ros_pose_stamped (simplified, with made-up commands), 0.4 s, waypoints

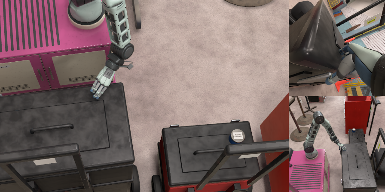R 271 -535 693, -45 -10 -89, -40 -86 30, 81, tips 10 -8 103, 13 94 102, 1 92 103, -12 74 102, -24 83 88. Camera 234 -1351 2420, 12 40 -91, 98 -18 5
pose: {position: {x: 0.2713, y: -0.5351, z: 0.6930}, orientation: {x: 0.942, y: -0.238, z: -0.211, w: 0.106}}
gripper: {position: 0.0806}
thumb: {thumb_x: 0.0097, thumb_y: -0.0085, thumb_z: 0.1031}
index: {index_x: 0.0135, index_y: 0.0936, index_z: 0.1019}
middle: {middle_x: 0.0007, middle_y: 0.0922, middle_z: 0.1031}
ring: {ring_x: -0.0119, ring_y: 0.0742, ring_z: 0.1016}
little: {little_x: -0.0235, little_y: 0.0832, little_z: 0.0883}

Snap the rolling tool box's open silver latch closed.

pose: {position: {x: 0.2703, y: -0.5415, z: 0.6851}, orientation: {x: 0.945, y: -0.241, z: -0.204, w: 0.084}}
gripper: {position: 0.0726}
thumb: {thumb_x: 0.0129, thumb_y: -0.0032, thumb_z: 0.1049}
index: {index_x: 0.0185, index_y: 0.0904, index_z: 0.1035}
middle: {middle_x: 0.0029, middle_y: 0.0807, middle_z: 0.1050}
ring: {ring_x: -0.0105, ring_y: 0.0637, ring_z: 0.1010}
little: {little_x: -0.0233, little_y: 0.0833, little_z: 0.0884}
